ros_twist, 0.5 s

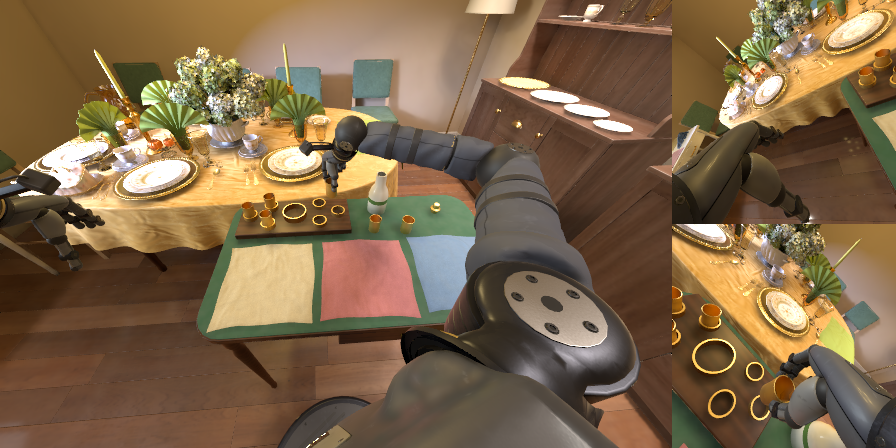R 586 -399 950, -1 0 -100, 95 -32 -1, 30, tips 15 23 124, 24 68 125, 6 68 125, -10 42 56, -22 41 51. L 641 160 1023, 0 0 -100, -97 26 0, 96, tips 15 12 123, 21 -106 124, 4 -106 125, -13 -107 122, -28 -104 102. Base. Head -38 45. Camera 114 -50 1357, 56 -43 -71, -61 -79 0

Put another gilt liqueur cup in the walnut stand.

right_twist: {linear: {x: 0.113, y: 0.021, z: -0.041}, angular: {x: 0.01, y: 0.00, z: 0.11}}
right_gripper: {position: 0.016}
right_thumb: {thumb_x: 0.000, thumb_y: 0.000, thumb_z: 0.000}
right_index: {index_x: 0.000, index_y: 0.000, index_z: 0.000}
right_middle: {middle_x: 0.000, middle_y: 0.000, middle_z: 0.000}
right_ring: {ring_x: 0.000, ring_y: 0.000, ring_z: 0.000}
right_little: {little_x: 0.000, little_y: 0.000, little_z: 0.000}
left_twist: {linear: {x: 0.000, y: 0.000, z: 0.000}, angular: {x: 0.00, y: 0.00, z: 0.00}}
left_gripper: {position: 0.096}
left_thumb: {thumb_x: 0.000, thumb_y: 0.000, thumb_z: 0.000}
left_index: {index_x: 0.000, index_y: 0.000, index_z: 0.000}
left_middle: {middle_x: 0.000, middle_y: 0.000, middle_z: 0.000}
left_ring: {ring_x: 0.000, ring_y: 0.000, ring_z: 0.000}
left_little: {little_x: 0.000, little_y: 0.000, little_z: 0.000}
cmd_vel: {linear: {x: 0.000, y: 0.000}, angular: {z: 0.000}}
head: {pan: 0.00, tilt: 0.00}
